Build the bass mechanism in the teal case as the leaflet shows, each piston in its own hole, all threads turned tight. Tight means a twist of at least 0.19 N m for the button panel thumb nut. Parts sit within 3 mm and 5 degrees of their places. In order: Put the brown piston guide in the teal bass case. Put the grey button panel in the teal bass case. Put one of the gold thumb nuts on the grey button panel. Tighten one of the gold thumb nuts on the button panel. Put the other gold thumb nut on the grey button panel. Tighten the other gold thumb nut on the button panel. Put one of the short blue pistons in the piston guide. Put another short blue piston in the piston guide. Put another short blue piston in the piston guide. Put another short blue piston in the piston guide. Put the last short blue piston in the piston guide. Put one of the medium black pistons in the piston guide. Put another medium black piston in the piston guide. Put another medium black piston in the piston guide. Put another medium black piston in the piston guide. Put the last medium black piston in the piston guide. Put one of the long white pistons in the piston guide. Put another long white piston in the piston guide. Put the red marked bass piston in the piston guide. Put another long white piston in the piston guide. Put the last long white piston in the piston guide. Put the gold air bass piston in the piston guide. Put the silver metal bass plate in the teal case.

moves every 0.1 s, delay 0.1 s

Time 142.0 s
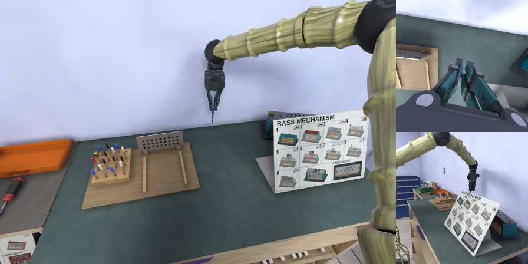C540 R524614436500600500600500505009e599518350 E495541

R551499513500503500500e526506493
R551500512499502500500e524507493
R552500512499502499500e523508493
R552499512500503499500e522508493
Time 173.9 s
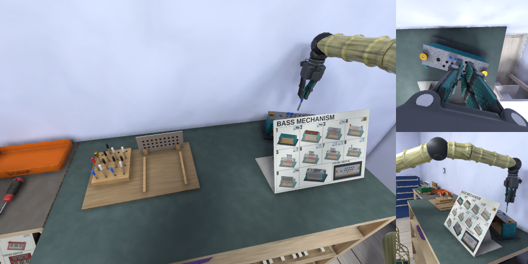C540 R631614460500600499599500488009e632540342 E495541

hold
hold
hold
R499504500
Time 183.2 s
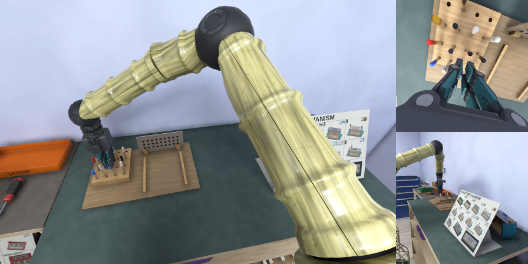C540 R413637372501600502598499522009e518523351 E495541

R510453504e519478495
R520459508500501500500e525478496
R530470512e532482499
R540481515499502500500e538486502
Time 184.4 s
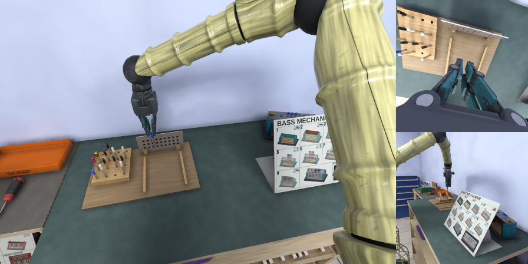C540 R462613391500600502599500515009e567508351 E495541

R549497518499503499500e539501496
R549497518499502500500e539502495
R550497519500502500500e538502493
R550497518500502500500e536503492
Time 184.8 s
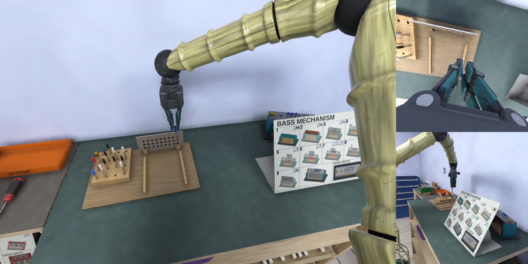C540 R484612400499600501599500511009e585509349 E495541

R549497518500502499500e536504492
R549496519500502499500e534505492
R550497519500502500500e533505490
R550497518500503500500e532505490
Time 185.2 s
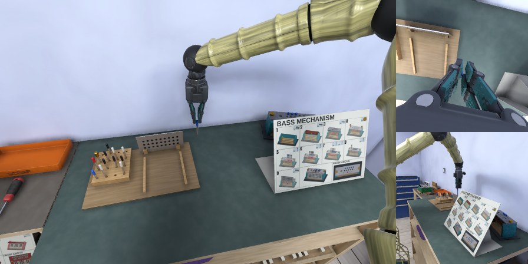C540 R503610407500600501600500509009e597511346 E495541

R549496518e530506490
R549497518500502499500e528507490
R550498518499503499500e528508490
R549496518e526507490
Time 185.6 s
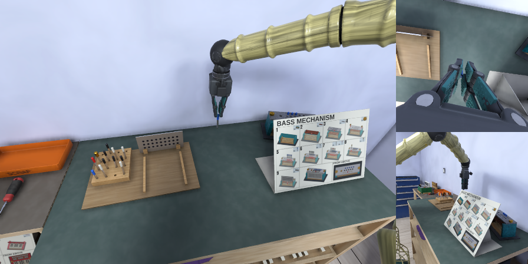C540 R528609417500600501600500505009e614514341 E495541

R549497518500502500500e524507490
R549497518500502500500e523508490
R549496518500502500500e521509491
R549497518500502499500e519509492
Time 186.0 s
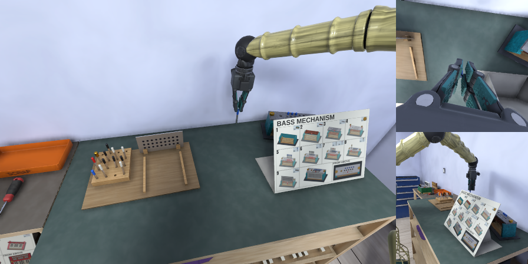C540 R550607426499600500600501502009e625518336 E495541

R549497519500503499500e517509493
R549497518e516509493
R549497518500502500500e514509494
R549496518500502500500e512509495
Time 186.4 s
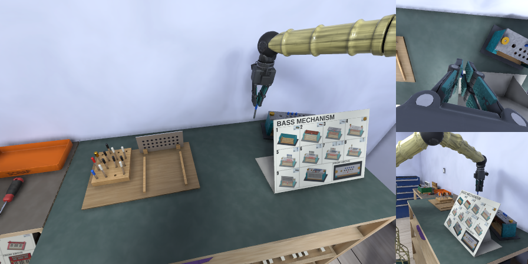C540 R572606434499600500600501498009e632522334 E495541

R548496518500502500500e511509496
R549497518500502499500e509509498
R549497518500503499500e506509500
R548497518e505511501
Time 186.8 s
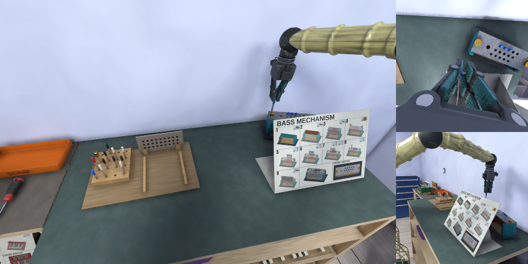C540 R591605442499600499600501495009e635526333 E495541

R549497518500502500500
R549496518501502500500
R548497518501502499500
R546501518500502499500e496515510
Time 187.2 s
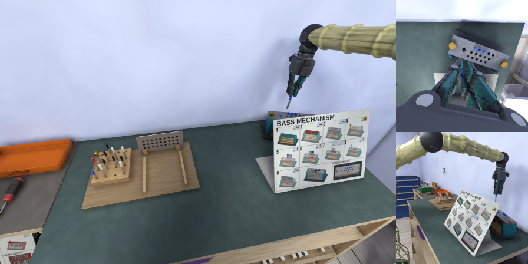C540 R613603450498600499600502492009e637531334 E495541

R543506517500502499500e496519512
R536515513500502499500
R525521510
R513519505501501499500
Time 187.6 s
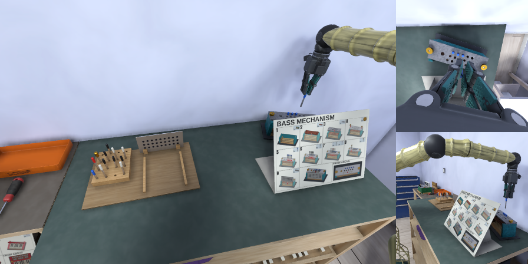C540 R633608458498600498599502488009e634540340 E495541

R504514502
R500507500
hold
hold
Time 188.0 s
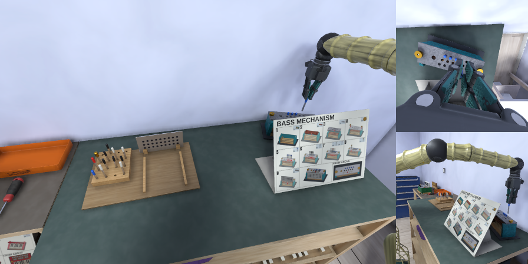C540 R636614459499600499599501488009e634542341 E495541

hold
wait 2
R498498499
hold
hold
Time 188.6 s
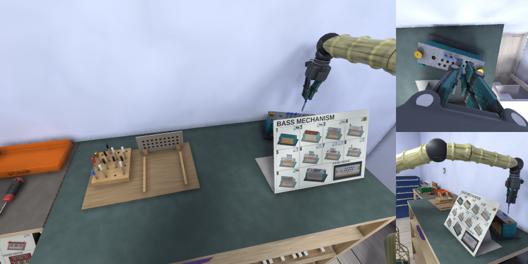C540 R636613459499600499599501488009e634542340 E495541

hold
R499504500500500501500
R499509499
R500516499500500501500
R500522500500500502500
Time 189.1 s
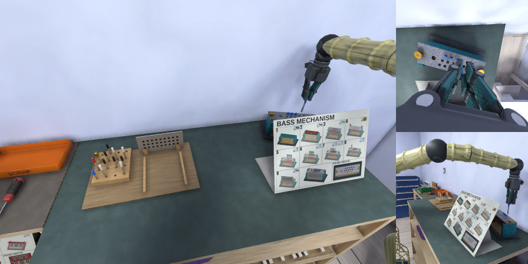C540 R636616459498600499599502488009e635543341 E495541

R499525500
R499526500e502514503
R499525499e502513502
R499523499e502512502
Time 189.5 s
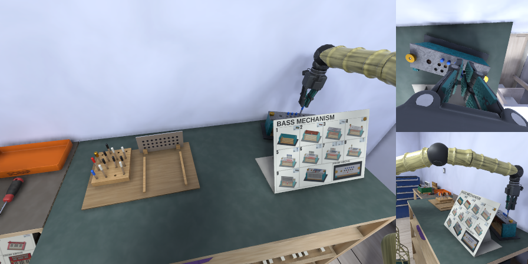C540 R636626459496600499599504488009e635548342 E495541

R499517500
R499513500
R499505500
R499501499500500500506
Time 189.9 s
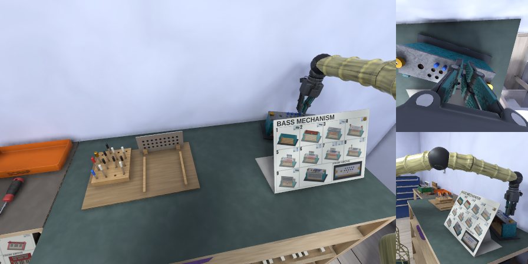C540 R636635459496600499599504488009e635552343 E495541

hold
hold
R499499500
hold
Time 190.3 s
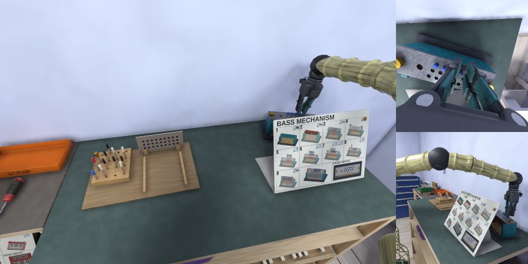C540 R636635459496600499599504488015e635552343 E495541

hold
hold
hold
R495494498
R489488496500499499500
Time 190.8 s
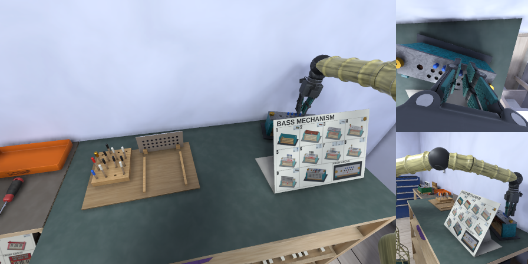C540 R635635459496600499599504488015e635551342 E495541

R476486491
R462487487500499500500
R451493482500498500500e505482490
R443498479500497500500e504484491
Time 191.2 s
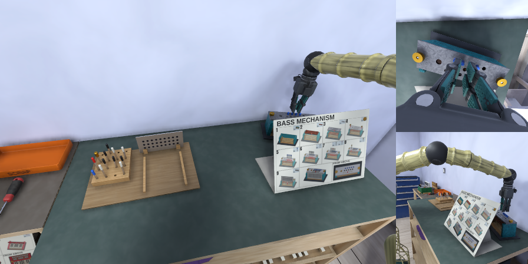C540 R623630455497600499599503489015e637545340 E495541

R438501478500497500500e500485494
R437501478500498500500e496485498
R438501478500498500500e493487501
R438500477500497500500e490487503
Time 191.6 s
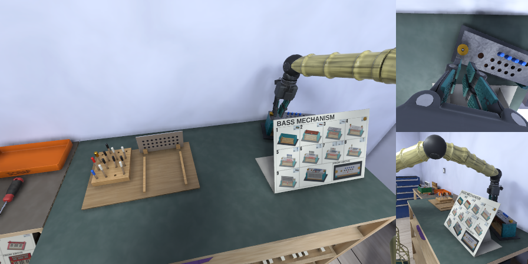C540 R593631443498600500600502494015e636537337 E495541

R438501478e487488505
R438501478500498500500e484488507
R437501478500497500500e480487509
R438500478500497500500e478489511
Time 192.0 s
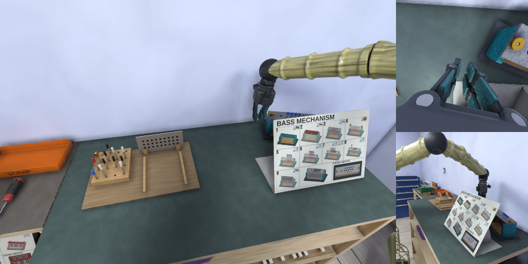C540 R566631433498600501600502498015e629530340 E495541

R437501478e476490512
R438502478500498501500e473490513
R438502478500497501500e471490513
R438501478500497500500e468491513
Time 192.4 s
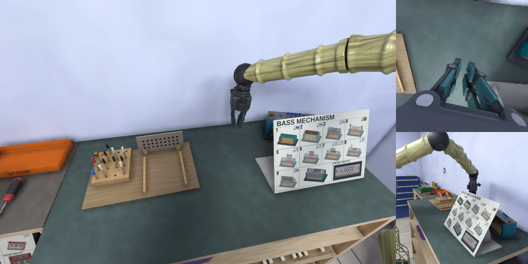C540 R543632424498600501600502501015e620527344 E495541

R438501478500497500500e465492514
R439501478500497500500e464492513
R438501477e461493513
R438501478500498500500e459495513
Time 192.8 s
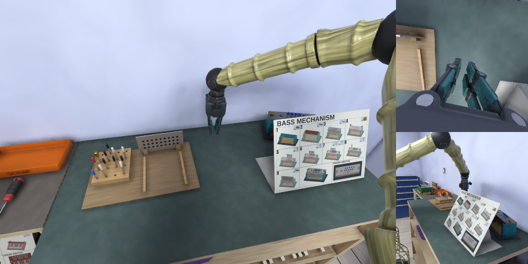C540 R512633413499600501600501505015e600521351 E495541

R438501478500497500500e457495512
R439501478500497500500e456496511
R438501478e455498510
R438501478500498501500e453498508
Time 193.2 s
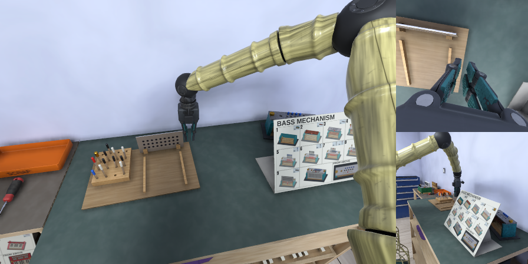C540 R485634403500600501600500509015e580520356 E495541

R439501478500497500500e452499506
R438502477501497500500e450501505
R438502477501497500500e450503504
R438501478500497500500e449504502
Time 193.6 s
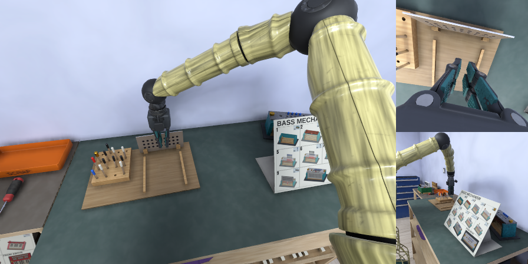C540 R462634394500600502599500513015e563519357 E495541

R439501478500498501500e449505500
R439501478500498501500e449505497
R439501478501497500500e449508496
R438502477501497500500e448511494
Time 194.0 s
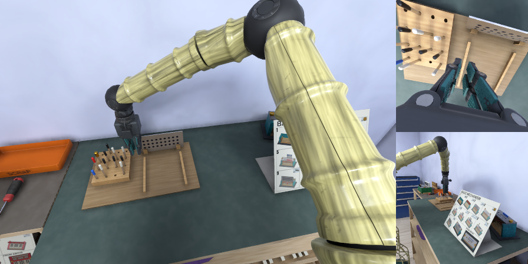C540 R431635382501600502599499517015e534523356 E495541

R439502478500498500500e449512492
R441501479500498501500e450512490
R447501480501497501500e455511489
R455501482e462510489
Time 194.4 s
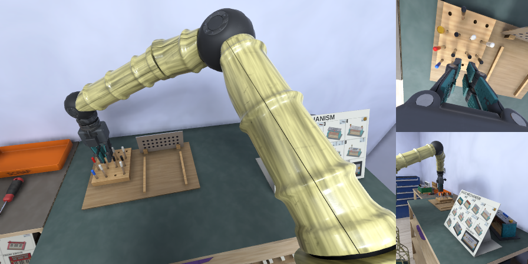C540 R406636373501600502598499521015e512528352 E495541

R468500488e473509492
R481500493500499500500
R493500497
hold
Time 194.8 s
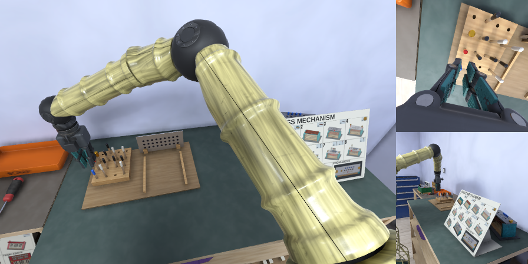C540 R396636369501600502598498522015e504531349 E495541

R500500500
hold
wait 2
R501500500
hold
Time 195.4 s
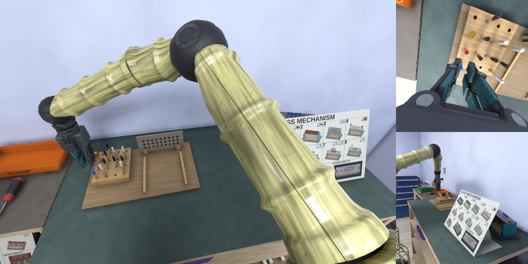C540 R396636369501600502598499522015e504531349 E495541

R501501500
hold
hold
R500499500
R500502500
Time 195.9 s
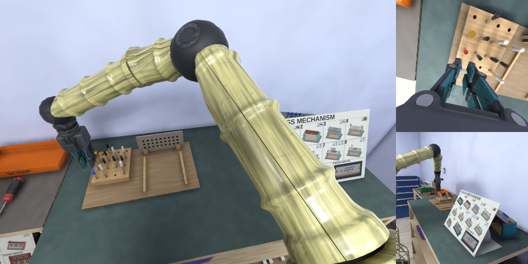C540 R396636369501600502598499522015e504531349 E495541

R500506499
R500512498
R500518498500500501500
R500519498
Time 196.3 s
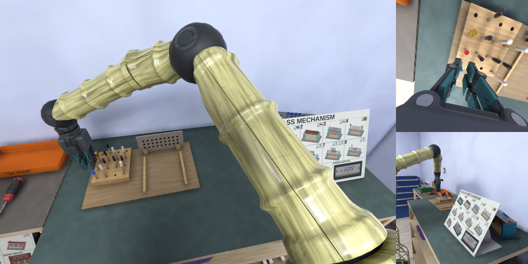C540 R396641368500600502598499522015e503533350 E495541

R501514499e499508503
R500508500e500505502
R500503500e499501500
Re500502501
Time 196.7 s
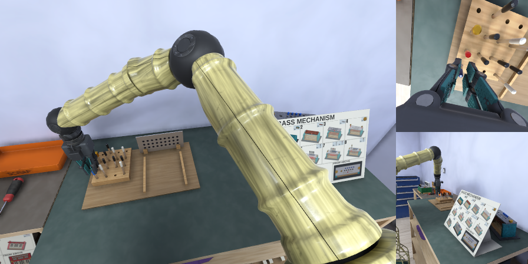C540 R396646368500600502598499522015e502535350 E495541

hold
R500500500500500500493
hold
hold
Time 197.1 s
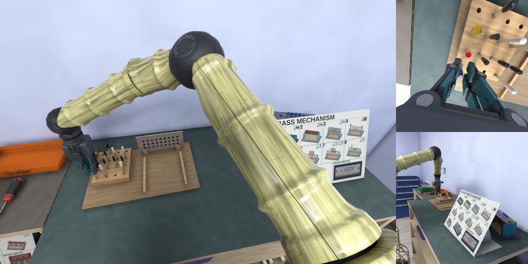C540 R396646368500600502598499522009e502536350 E495541

hold
hold
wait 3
R500493500
R500485500
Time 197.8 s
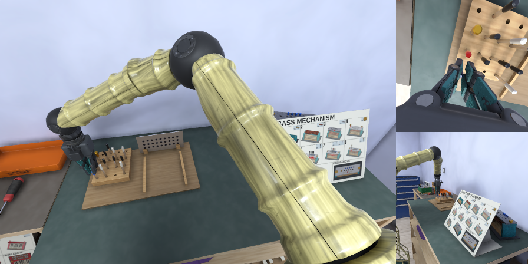C540 R396645368500600502598499522009e503535350 E495541

R501473500
R501463500e508481496
R502453501e511477495
R505450502e514475495
